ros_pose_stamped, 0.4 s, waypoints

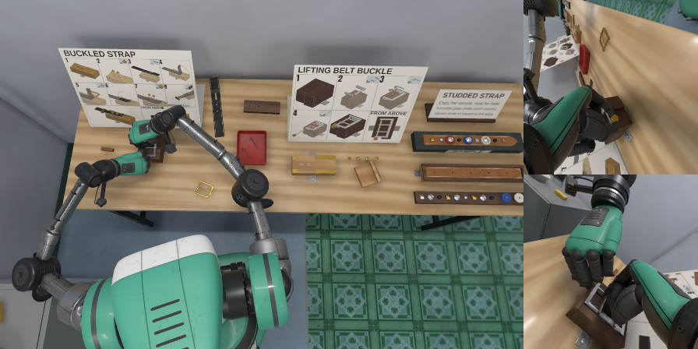R 603 150 62, -1 26 -97, -3 97 26, 0, tips 21 44 81, 17 47 124, 6 43 74, -10 40 66, -22 38 60. L 559 161 53, 62 0 -78, 18 97 14, 4, tips 16 -32 124, 16 -59 126, 7 -44 68, -10 -41 60, -21 -40 54. Base. Camera 121 -187 1149, 28 -5 -96, -16 -99 1
right_pose: {position: {x: 0.6027, y: 0.1496, z: 0.0621}, orientation: {x: 0.014, y: -0.992, z: -0.129, w: 0.002}}
right_gripper: {position: 0.0000}
right_thumb: {thumb_x: 0.0207, thumb_y: 0.0436, thumb_z: 0.0807}
right_index: {index_x: 0.0173, index_y: 0.0472, index_z: 0.1243}
right_middle: {middle_x: 0.0060, middle_y: 0.0434, middle_z: 0.0742}
right_ring: {ring_x: -0.0101, ring_y: 0.0403, ring_z: 0.0662}
right_little: {little_x: -0.0219, little_y: 0.0384, little_z: 0.0599}
left_pose: {position: {x: 0.5591, y: 0.1608, z: 0.0527}, orientation: {x: 0.107, y: 0.938, z: 0.039, w: 0.328}}
left_gripper: {position: 0.0042}
left_thumb: {thumb_x: 0.0158, thumb_y: -0.0325, thumb_z: 0.1239}
left_index: {index_x: 0.0156, index_y: -0.0593, index_z: 0.1255}
left_middle: {middle_x: 0.0069, middle_y: -0.0441, middle_z: 0.0675}
left_ring: {ring_x: -0.0101, ring_y: -0.0414, ring_z: 0.0601}
left_little: {little_x: -0.0211, little_y: -0.0400, little_z: 0.0544}
base: {forward: 0.0000, left: 0.0000, turn_left: 0.000}

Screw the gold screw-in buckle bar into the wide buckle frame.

right_pose: {position: {x: 0.6038, y: 0.1482, z: 0.0594}, orientation: {x: 0.013, y: -0.992, z: -0.128, w: 0.003}}
right_thumb: {thumb_x: 0.0212, thumb_y: 0.0437, thumb_z: 0.0807}
right_index: {index_x: 0.0172, index_y: 0.0455, index_z: 0.1234}
right_ring: {ring_x: -0.0102, ring_y: 0.0397, ring_z: 0.0662}
right_little: {little_x: -0.0219, little_y: 0.0384, little_z: 0.0598}
left_pose: {position: {x: 0.5601, y: 0.1562, z: 0.0488}, orientation: {x: 0.200, y: 0.862, z: 0.327, w: 0.331}}
left_gripper: {position: 0.0000}
left_thumb: {thumb_x: 0.0156, thumb_y: -0.0380, thumb_z: 0.1223}
left_index: {index_x: 0.0168, index_y: -0.0516, index_z: 0.1228}
left_middle: {middle_x: 0.0069, middle_y: -0.0441, middle_z: 0.0638}
left_ring: {ring_x: -0.0100, ring_y: -0.0428, ring_z: 0.0566}
left_little: {little_x: -0.0212, little_y: -0.0410, little_z: 0.0524}
